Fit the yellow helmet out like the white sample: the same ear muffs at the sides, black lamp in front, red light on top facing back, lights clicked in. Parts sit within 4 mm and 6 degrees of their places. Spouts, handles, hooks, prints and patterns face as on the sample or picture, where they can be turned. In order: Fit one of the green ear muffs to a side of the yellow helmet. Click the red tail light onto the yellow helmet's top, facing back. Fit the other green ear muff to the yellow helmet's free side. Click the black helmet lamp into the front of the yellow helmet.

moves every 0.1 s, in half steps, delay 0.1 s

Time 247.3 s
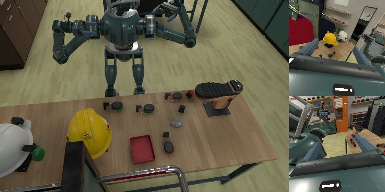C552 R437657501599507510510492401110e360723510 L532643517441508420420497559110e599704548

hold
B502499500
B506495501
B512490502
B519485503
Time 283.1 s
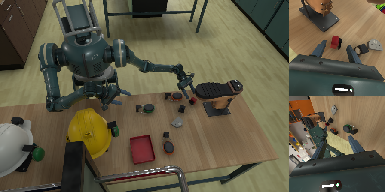C552 R486706405573564523440577477072e387715400 L600756451551565443425500434066e515751520

L525542469
L521532478
L515524483
L507512491
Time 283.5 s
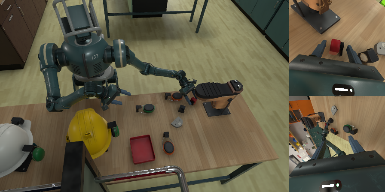C552 R486706405573564523440577477072e387715400 L605764446551564443425501434066e517752515

L502504498
hold
L500502500500500500460
L500502500500500500460
L500500500500500500460
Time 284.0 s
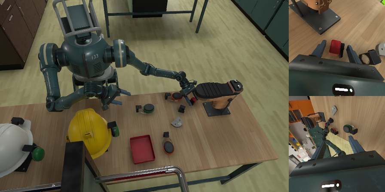C552 R486706405573564523440577477072e387715400 L605764446551564443425501434058e517752515

L500498500500500500460
L500500500500500500460
L500500500500500500490
L500500500500500500490
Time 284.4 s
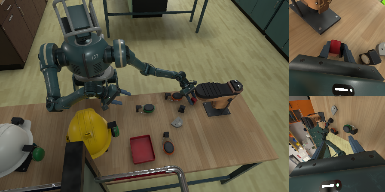C552 R486706405573564523440577477072e387715400 L605764446551564443425501434039e517752515

L500500500500500500490
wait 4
L500470500500502500500
L498440498498504500500
L489434494492516503500
L478448489487528508500
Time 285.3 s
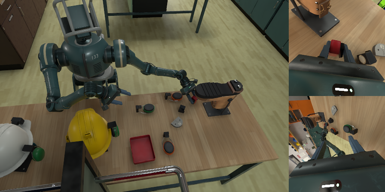C552 R486706405573564523440577477072e387715400 L605758446550564442424501435039e519750516

L465458485485534509500
L454456479483536509500
L439458474483536509500
L430458471483536509500e498506490
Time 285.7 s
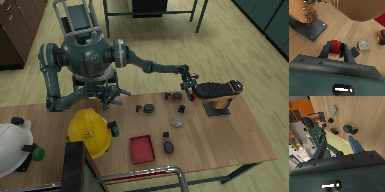C552 R486706405573564523440577477072e387715400 L597747442529559425411489456039e522747517

L420460469483534509500
L411460466481534509500
L403462463484536511500
L398462462484536511500
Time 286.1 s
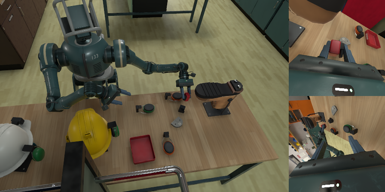C552 R486706405573564523440577477072e387715400 L582740436509551415405480478039e521749515

L392462461483536509500
L390462461483534509500
L390464461483534509500
L390464461483534509500e488518474
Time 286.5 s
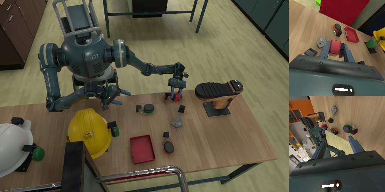C552 R486706405573564523440577477072e387715400 L560732428484541410404473505039e518751513

L390466461485532509500e487520472
L390466461485532509500
L391466463485532509500
L391466465485532509500
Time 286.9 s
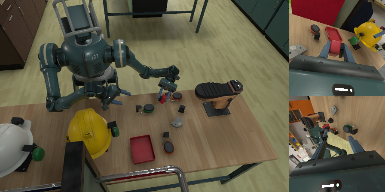C552 R486706405573564523440577477072e387715400 L534724419458528414411469533039e515755507

L389466466485530509500
L389468466485530509500
L391468465485530509500e488514453
L395468467485530509500
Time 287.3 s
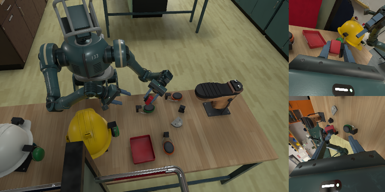C552 R486706405573564523440577477072e387715400 L514718413441517421421469552039e514757502

L414474472487524508500
L436480480491518506500
L462488488494512503500
L481494493
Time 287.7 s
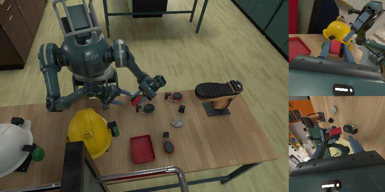C552 R486706405573564523440577477072e387715400 L496712407427507432433470568039e512760493

L493498497
L498498498
hold
L500498500
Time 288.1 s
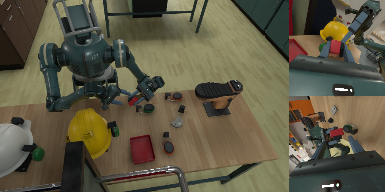C552 R486706405573564523440577477072e387715400 L493711406425506434435470570039e513760492

hold
hold
hold
R519516503
R536532508
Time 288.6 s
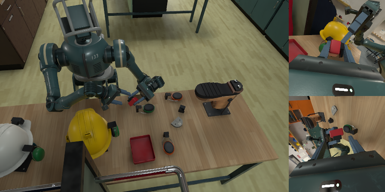C552 R486706405573564523440577477072e387716400 L493711406425506434435470570039e513759491

R547542513502498500500
R544538511
R536530508
R524522508
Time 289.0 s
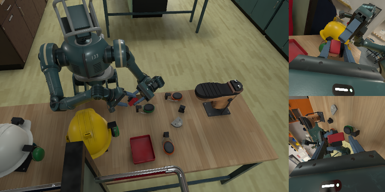C552 R495714407573564524441577477072e393718403 L493711406425506434435470570039e513759491

R511510506500500498500
hold
R500500498
R500500498500500500460
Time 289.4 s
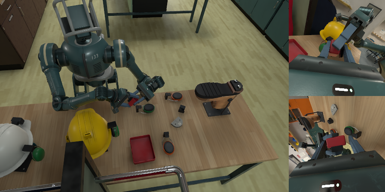C552 R498716408574563524441578477072e393719404 L493711406425506434435470570039e513759491

R500500498500500500460
R500500500500500500460
hold
hold
hold
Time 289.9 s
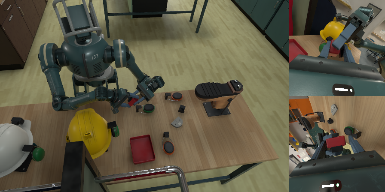C552 R498716408574563524441578477067e393719404 L493711406425506434435470570039e513759491

R500500500500500500460
R500500500500500500460
R500500500500500500490
R500500500500500500490
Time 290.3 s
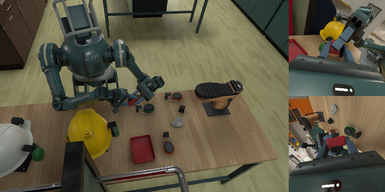C552 R498716408574563524441578477051e393719404 L493711406425506434435470570039e513759491

R500500500500500500490
hold
hold
hold
hold
L500500500500500500517
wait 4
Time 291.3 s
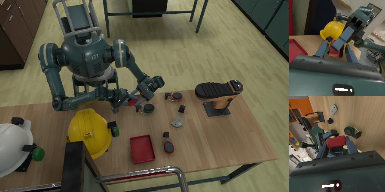C552 R498716408574563524441578477051e393719404 L493711406425506434435470570056e513759491

hold
L507500507
L524498520
L540498534
L550496545
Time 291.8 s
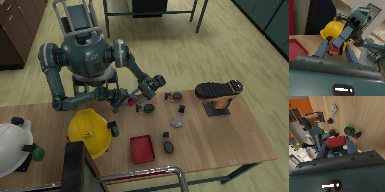C552 R498716408574563524441578477051e393719404 L497711409425506434435470570056e513759494

R490488491497502505500 L552496546
R471470474489504510500 L545496541
R452450457481504517500 L531496527
R440438445477506522500 L514498512
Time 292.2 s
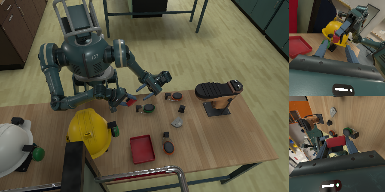C552 R493710403570569518436572473051e391712401 L507710418425506434435470570056e515757498

R433434438474506525500 L503500504
R428438433472508525500
R428442433472508525500e479426485
R428448433472508525500
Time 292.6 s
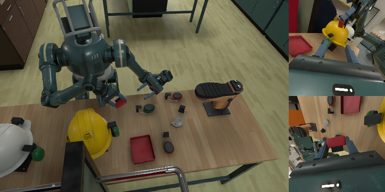C552 R478697389557582500423553465051e386695396 L507710418425506434435470570056e515757498

R426458431470508527500
R424468429470508527500
R426478429470508527500e459442495
R426488429472508527500e457448497
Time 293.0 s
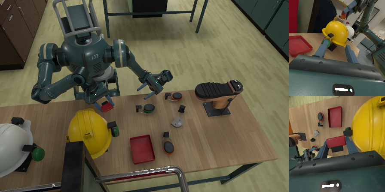C552 R462690374540589479413529461051e379683394 L507710418425506434435470570056e515757498

R426498429472508527500e453464498
R426510429472508525500
R433514436473508523500
R445516450479506520500
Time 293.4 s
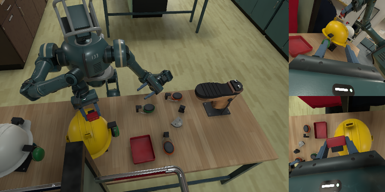C552 R447691360522589459408505462051e370678394 L507710418425506434435470570056e515757498

R466512467486504512500
R483508483491502508500
R493506493
R498504498
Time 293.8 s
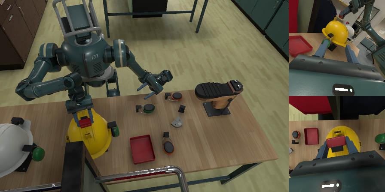C552 R442693355515587452407496464051e368678393 L507710418425506434435470570056e515757498

R500504500
hold
R502502500
hold
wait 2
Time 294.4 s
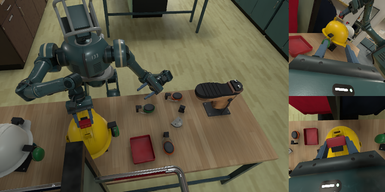C552 R442693355515587452407496464051e367678393 L507710418425506434435470570056e515757498

R510502472500500498500
R519506444502500498500
R520508438502500498500
R518506448
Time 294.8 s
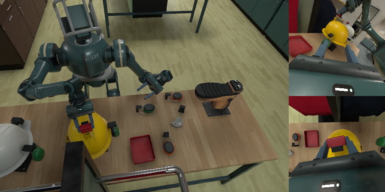C552 R445695346516587454407498464051e372678394 L507710418425506434435470570056e515757498

R511504466500500498500 L500500500
R507502481
R502504489
R501504496
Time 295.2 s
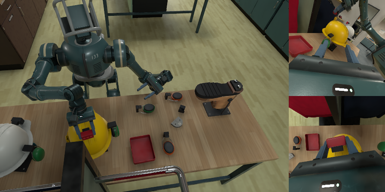C552 R446695341517587453407498464051e375677394 L507710418425506434435470570056e515757498

R500504500
hold
hold
R500500500
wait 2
R500504500
